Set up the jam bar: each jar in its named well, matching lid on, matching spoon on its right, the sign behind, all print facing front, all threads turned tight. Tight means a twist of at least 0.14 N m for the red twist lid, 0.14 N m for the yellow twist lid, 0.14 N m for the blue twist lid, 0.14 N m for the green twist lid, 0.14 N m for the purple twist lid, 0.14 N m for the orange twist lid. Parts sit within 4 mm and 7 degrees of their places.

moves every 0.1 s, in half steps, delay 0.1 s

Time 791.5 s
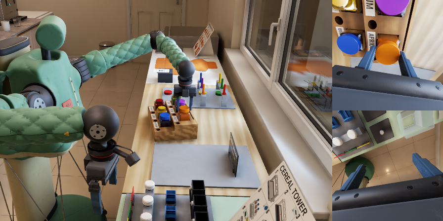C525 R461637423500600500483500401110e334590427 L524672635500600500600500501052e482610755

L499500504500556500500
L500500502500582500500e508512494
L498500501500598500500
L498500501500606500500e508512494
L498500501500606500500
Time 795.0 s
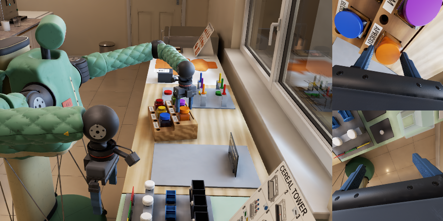C525 R461637423500600500483500401110e334589427 L524673635500600500587500549062e485625755

L497498503500416500500
L497496503500406500500
L500496502500402500500e503492497
L500498502500402500500
L500498502500404500500
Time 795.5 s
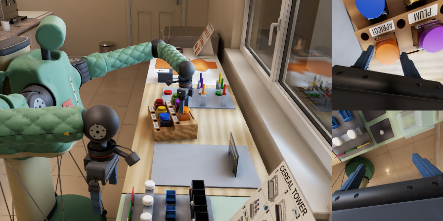C525 R461637423500600500483500401110e334590427 L524673636500600500529500596062e484623755

L498498501498404500500e503496497
L498498501498404500500
L499496504500402500500
L499498504502404500500e506494491
L500498502500406500500
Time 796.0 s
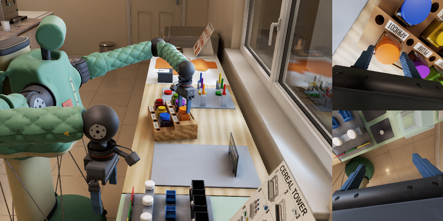C525 R461637423500600500483500401110e334590427 L524673636500600500442500581062e484622756

L498496501500410500500
L497498503500424500500e503492495
L498498501500456500500
hold
hold
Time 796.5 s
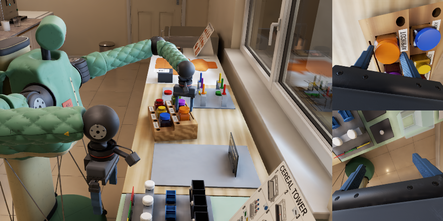C525 R461637423500600500483500401110e334590427 L524673636500600500403500524062e484619755

L500498502500500500480
hold
hold
hold
L497496503500506500500
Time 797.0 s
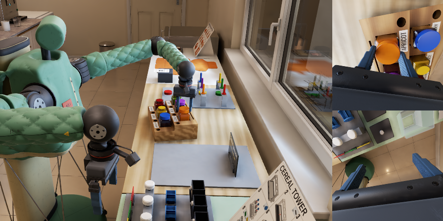C525 R461637422500600500483500401110e334590427 L524673636500600500403500523053e484619755

L497496503500532500500
L498496501498562500500
L498496501500582500500
L498498501500590500500e505504495
L498498501500594500500
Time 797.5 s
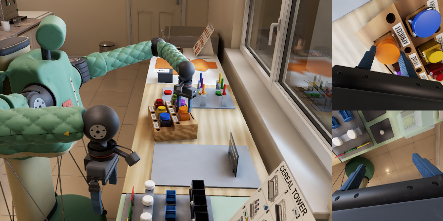C525 R461637423500600500483500401110e334590427 L524673635500600500426500567052e484621755

L497496503500594500500
L497498503500596500500e505512497
L497498503500592502500
L498496501500580500500
L498496501500566500500e505504495
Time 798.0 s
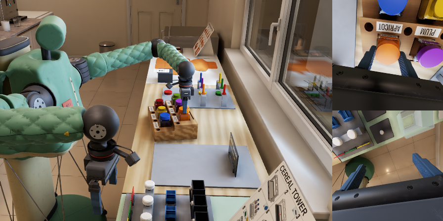C525 R461637422500600500483500401110e334590427 L524673636500600500504500600052e484623756

L497496503500548502500
L497496503500534502500
L498496501500528500500
L498496501500526500500
L498496501500526500500
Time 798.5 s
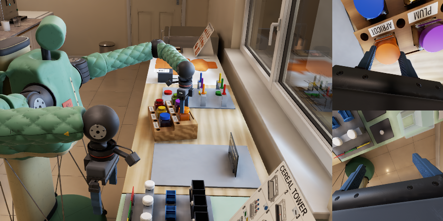C525 R461637423500600500483500401110e334590427 L524673635500600500542500591052e484624756

L497498503500526500500
L497498503500526500500
L497498503501526502500e506496493
L497498503501520502500
L497498503500512500500
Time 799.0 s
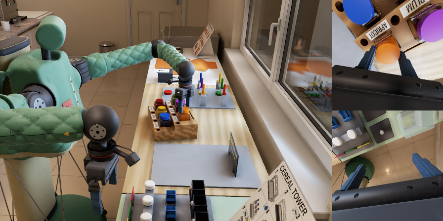C525 R461637422500600500483500401110e334590427 L524674635500600500562500579052e484624755

L497498503500510500500
L497498503500510500500
L497498503500510500500
L498498501500498500500
hold
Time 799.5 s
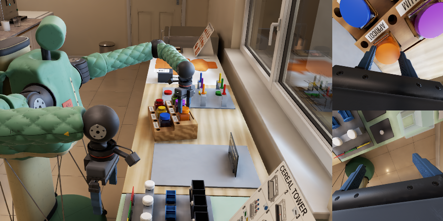C525 R461637422500600500483500401110e334590427 L524674635500600500568500573052e484624756

hold
hold
hold
L500498502500500500515
hold
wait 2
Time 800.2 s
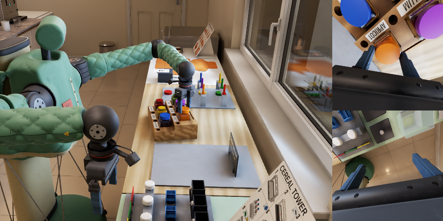C525 R461637422500600500483500401110e334590427 L524674635500600500566500575067e484624755

L497494503
L497480503
L498466510
L494452535500498500500
L489446565498492500500
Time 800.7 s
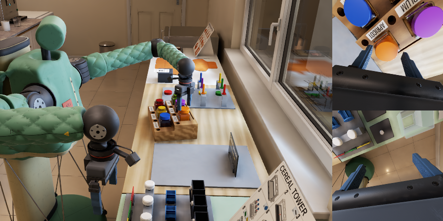C525 R461637422500600500483500401110e334590427 L524669637500600500566500575067e484623756

L484458593498478500500e442492564
L482480609500464500508e432498568
L483494607500450500500e431508566
L485502599500438500500e432514562
L486506593500430500500e434510554
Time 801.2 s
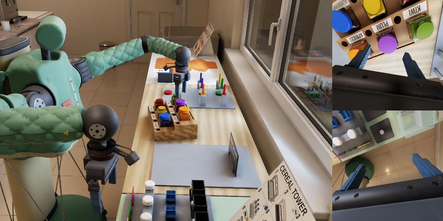C525 R461637423500600500483500401110e334590427 L520662663501600499539500592075e467621774

L485506589502430500500
L485506589501430502500
L485508591500428500500
L485508589500428500500
L485506591500428500500
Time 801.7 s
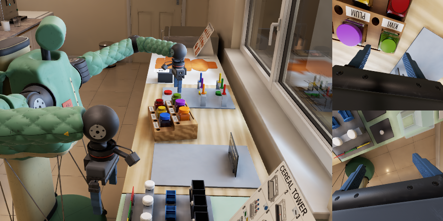C525 R461637423500600500483500401110e334590427 L516664687501600500472500596075e447626788

L487506589500428500500
L488508587500430500500
L485508591500428500500
L485508591502428500500
L486508587502430500500
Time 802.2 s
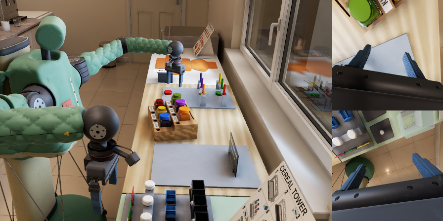C525 R461637423500600500483500401110e334590427 L512667711500600500417500556075e426631799

L486508587500430500500
L485510589500428500500
L485512589500428500500
L485516589500430500500
L485520591500436500500
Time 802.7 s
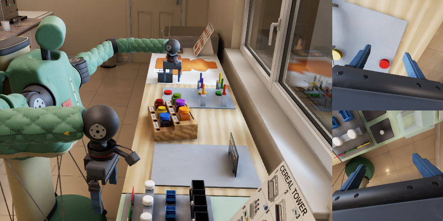C525 R461637423500600500483500401110e335590427 L509670735500600500400500491075e407634804

Re509498498 L485526597502444500500e444514509
L484536603502454500500e445518507
L485552599500472498500
L485566591500486500500
L489570563
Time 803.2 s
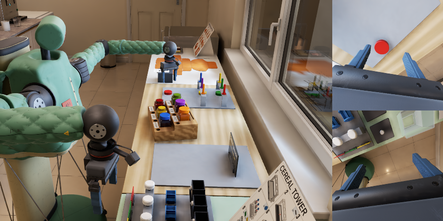C525 R461637423500600500483500401110e335590427 L505682762500600500413500452075e390638807

L494564534
L497546514
L498528501
hold
L498500500
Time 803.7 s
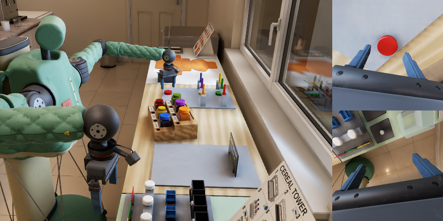C525 R461637423500600500483500401110e335590427 L504696769499600500413499451075e384638807

hold
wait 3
L499496496
L499496494
hold
hold
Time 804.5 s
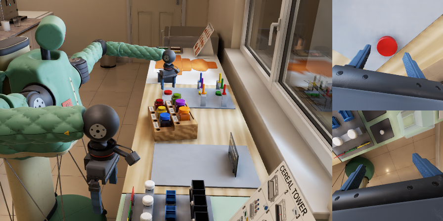C525 R461637423500600500483500401110e335590427 L504695768499600500413499451075e385638807

hold
L498506501
L500516502
L500528502
L500536500500500498500e506506499
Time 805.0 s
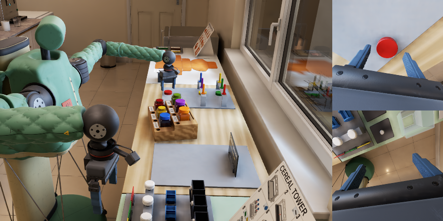C525 R461637423500600500483500401110e335590427 L504698769499600500413499451075e385638807

L498530501
L498518501500500500466
hold
hold
L498498500
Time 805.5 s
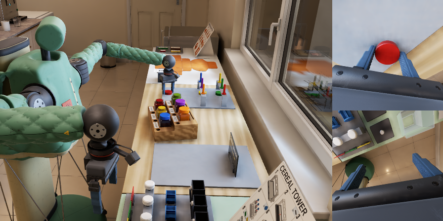C525 R461637423500600500483500401110e335590427 L504704769500600500413500451053e385639807

L498496500
L498484500
L499466496
L496440481500498498500
L493420461500494500500
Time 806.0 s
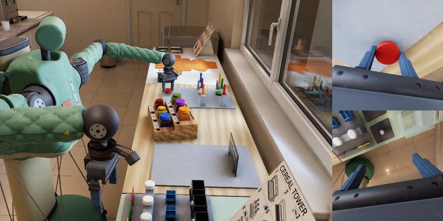C525 R461637423500600500483500401110e335590427 L504700768500600500413500451052e385639807

L488420438500480500500
L487432423500462500500
L488448421500442500500
L488464427498430501500
L487472431498424500500
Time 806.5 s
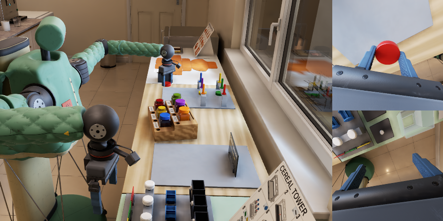C525 R461637423500600500483500401110e335590427 L502682750500600501436501424052e389637807

L487476435500420500500
L489480436500416500500
L489482436498418500500
L489484434498418500500
L489486436500420500500
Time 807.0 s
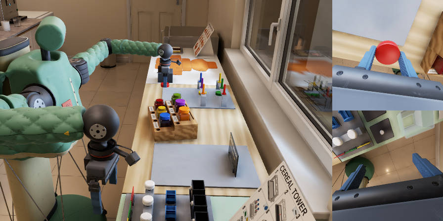C525 R461637423500600500483500401110e335590427 L499677731500600500507500400052e397636806

L488486438500418500500
L489486436498418500500
L489486436498418500500
L489488436498418500500e552490488
Re506494499 L489488434500418500500e555484486
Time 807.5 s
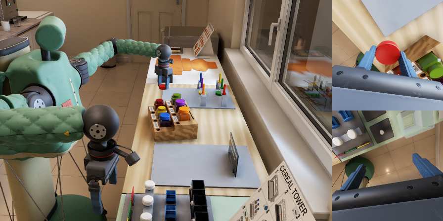C525 R461637423500600500483500401110e335590427 L496673713500600500575500434052e409635804

L489486434500418500500
L485482423500408500500
L486482419500418500500
L485488416498440500500
L484494418498462500500
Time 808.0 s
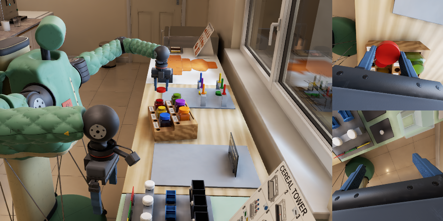C525 R461637423500600500483500401110e335590427 L493670693500600500600500500052e424631799

L487512435498482500500e560484473
L491528459
L496530481
L497524497
L498512501500500500500
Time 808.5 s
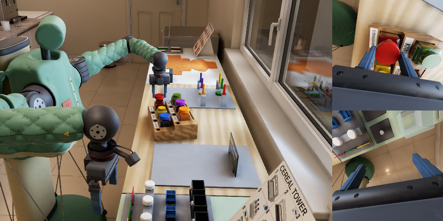C525 R461637423500600500483500401110e334590427 L491675680500600500599500512052e437628794

hold
L500498502
hold
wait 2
L499498504
L499498506
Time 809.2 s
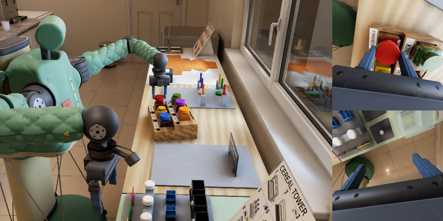C525 R461637422500600500483500401110e334590427 L491676680500600500599500512052e437629794

hold
hold
hold
L500500502
L500502500
L500506500
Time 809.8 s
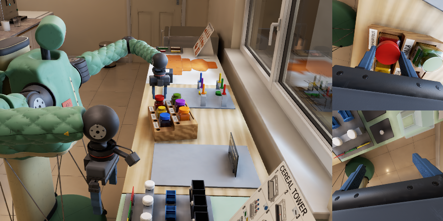C525 R461637423500600500483500401110e334590427 L491677681500600500599500512052e436629794

L498508500
L498510501
L498510501
L498510501
L498508501
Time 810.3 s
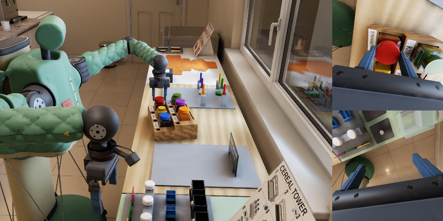C525 R461637423500600500483500401110e334590427 L491680681500600500599500512052e437630794

L500506502
hold
L500498502
hold
hold
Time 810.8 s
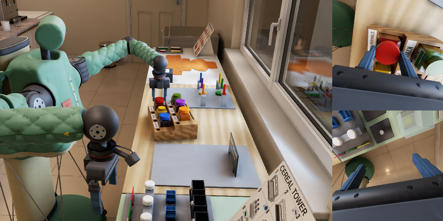C525 R461637423500600500483500401110e335590427 L491680681500600500599500512052e437630794

hold
hold
hold
L500500502500526500500
L500502502500556500500
L498502501500582500500
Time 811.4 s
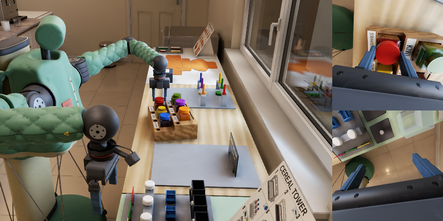C525 R461637423500600500483500401110e334590427 L491680681500600500600500499052e437630794

L498502501500600500500
L498502501500608500500e505496497
L498502501500610500500
L498502501500608500500
L498502501500608500500
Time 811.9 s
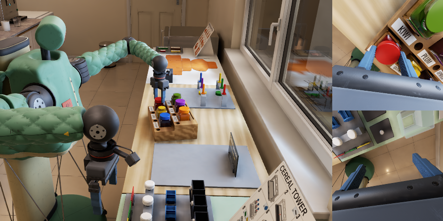C525 R461637422500600500483500401110e335590427 L491680681500600500557500418052e436630794

L497502503500608500500
L497502503502608500500e510498494
L497500503502608500500
L499500504500608500500
L499500504500606500500
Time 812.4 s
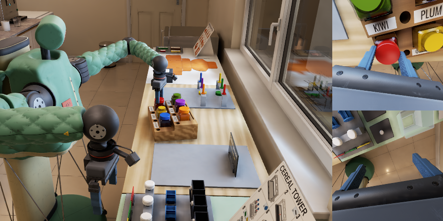C525 R461637422500600500483500401110e334589427 L491680681500600500459500409052e437631794

L499500504502606499500e510500494
L500500502502610499500
L500500502500608498500
L500500502500606498500e505496497
L499500504500608498500
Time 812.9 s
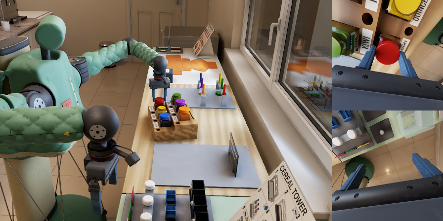C525 R461637423500600500483500401110e335589427 L491680681500600500401500486052e437631794

L500500502500608498500
L500500502500608498500
L500500502500610498500
L500500502500610500500e504496499
L500500502500606500500
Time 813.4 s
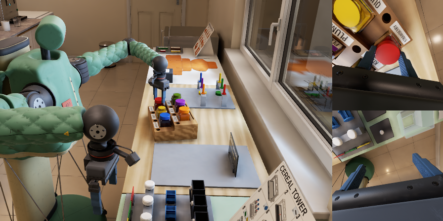C525 R461637423500600500483500401110e334590427 L491681681500600500437499577052e437632794

L500498502499608498500
L500498502498608500500
L500498502498608500500
L500498502500608500500e507498496
L498498501500604500500
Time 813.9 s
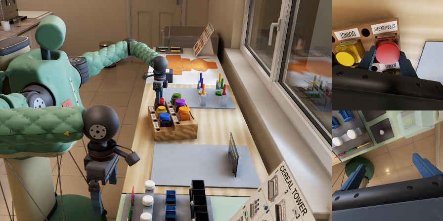C525 R461637423500600500483500401110e334590427 L491681681500600500533500594052e437632794

L498498500498590500500
L498498501498568500510
L498498501498538500500
hold
L500498502500502500500
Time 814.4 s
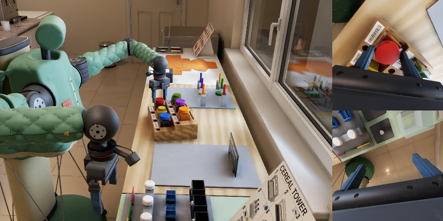C525 R461637423500600500483500401110e334590427 L491681681500600500582500557062e437632794

L500498502500494500500
L498498501500468500500
L498498501500438500500e504494499
L500498502500418500500
L500498502498408500500
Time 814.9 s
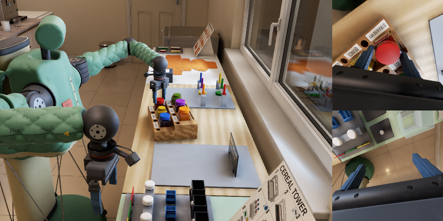C525 R461637423500600500483500401110e334590427 L491681681500600500560500580062e437632794

L498500501498404500500
L497500503500404500500
Re509500498 L499498504500404500500e507494496
L500498502500404500500
L498498501500404500500
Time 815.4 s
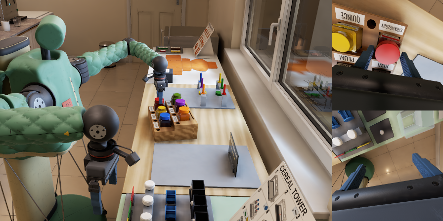C525 R461637423500600500483500401110e334590427 L491681681500600500473500596062e437631794

L498498501500406500500
L500498502500406500500
L500498502500406500500e507494496
L498498501500414500500
L498498501500424500500
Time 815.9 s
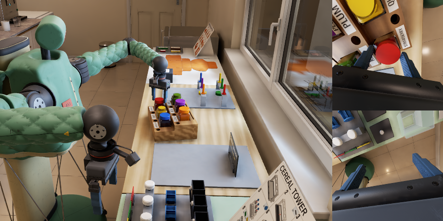C525 R461637423500600500483500401110e334590427 L491681681500600500408500540062e437631794

L497498503500454500500
L499498504
hold
L500498502500500500480
hold
hold
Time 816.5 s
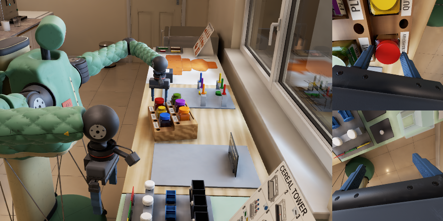C525 R461637423500600500483500401110e334590427 L491681681500600501401500513062e437631794

hold
hold
hold
L498498501500506500500
L498498501500532500500
L498498501498562500500
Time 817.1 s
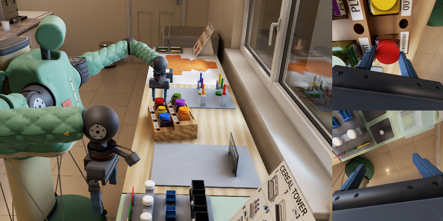C525 R461637423500600500483500401110e334590427 L491681681500600501401500514052e437631794

L498498501498582500500
L498498501500592500500e504498499
L498498501500594500500
L498498501500596500500
L498498501500594500500
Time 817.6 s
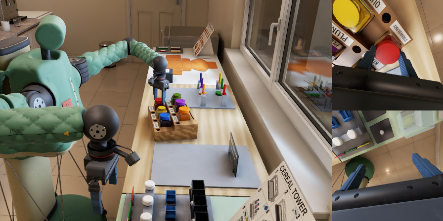C525 R461637423500600500483500401110e334590427 L491681681500600500437500578052e437631794

L498498501500592500500e505498497
L498498501500582500500
L498498501500568502500
L498498501500550502500
L498498501500532500500
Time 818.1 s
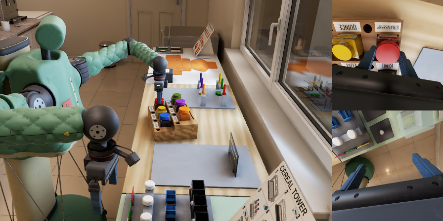C525 R461637423500600500483500401110e334590427 L491681681500600500511500599052e437632794

L497498503500526500500
L497498503500526500500
L497498503500526500500
L499498504500526500500
L500498502500520500500
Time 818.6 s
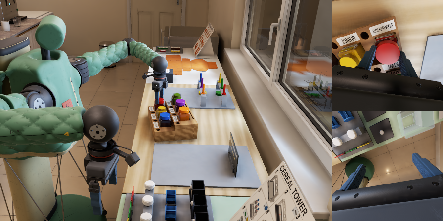C525 R461637422500600500483500401110e334590427 L491681681501600500538500592052e436632794

L500498502500512500500
L497498503500510500500
L497498503500510500500e505496497
L497498503500510500500e505494497
L497498503500510500500
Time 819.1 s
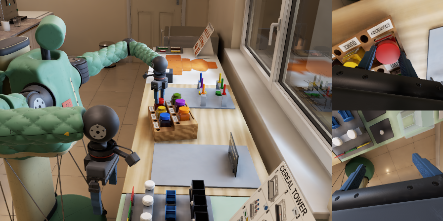C525 R461637422500600500483500401110e334590427 L491681681500600499550500587052e436632794

L497498503500510500500
L497498503502510500500
L497498503502510500500
L500498502500498500500
hold
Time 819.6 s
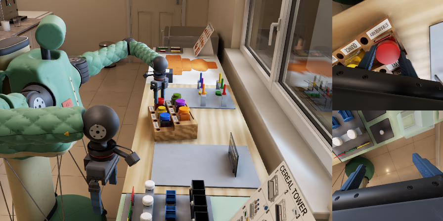C525 R461637423500600500483500401110e334590427 L491681681500600500557500582052e436632794

hold
L498498501
hold
L498498501498498500515
hold
hold
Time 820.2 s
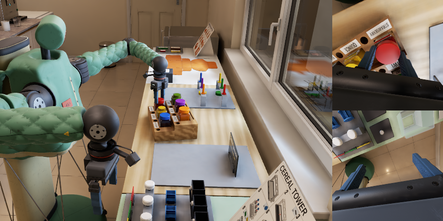C525 R461637423500600500483500401110e334590427 L491681681500600499554501584058e436632794

hold
L500494502
L499480504
L506462510
L524444528500498500500
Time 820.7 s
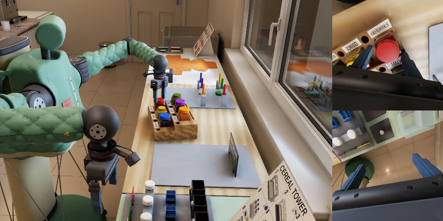C525 R461637423500600500483500401110e334590427 L491678681500600499554501584067e436631794

L546438550500490500500
L562450566500476500500
L571466574500460500500
L567480571500446500500
L564488567502434499468
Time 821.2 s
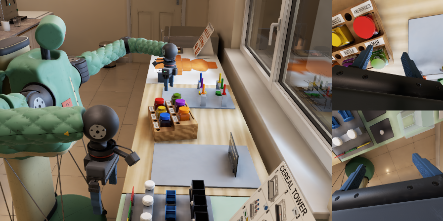C525 R461637423500600500483500401110e334590427 L506666696500600499534501594067e432630796

L559492561502426499500e500494500
L554494558500424498500
L553494556500424498500
L553496556500424500500
L553494556500424500500
